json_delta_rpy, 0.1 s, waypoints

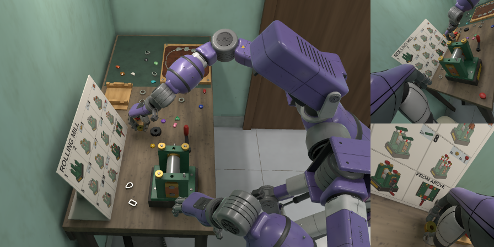R 683 -194 53, 0 0 -100, 95 -31 0, 18, tips 15 30 124, 24 63 125, 6 64 125, -10 41 57. L 448 310 273, 0 0 -100, -77 64 0, 96, tips 15 12 123, 21 -106 124, 4 -106 125, -13 -107 122. Base. Camera 471 720 1095, 2 -67 -74, -100 -3 -1

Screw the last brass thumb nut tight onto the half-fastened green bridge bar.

{"right": {"position": {"x": -5.9, "y": 10.5, "z": 34.7}, "rotation": {"roll": 0.0, "pitch": -0.1, "yaw": 6.3}, "grip": 0.04, "thumb": {"thumb_x": 0.7, "thumb_y": 12.9, "thumb_z": -3.6}, "index": {"index_x": -1.1, "index_y": -6.5, "index_z": -1.8}, "middle": {"middle_x": -0.2, "middle_y": -7.6, "middle_z": -3.2}, "ring": {"ring_x": 0.0, "ring_y": 0.2, "ring_z": -0.4}}, "left": {"position": {"x": 0.0, "y": 0.1, "z": -0.5}}, "base": {"forward": -0.1, "left": 0.0, "turn_left": 0.0}}
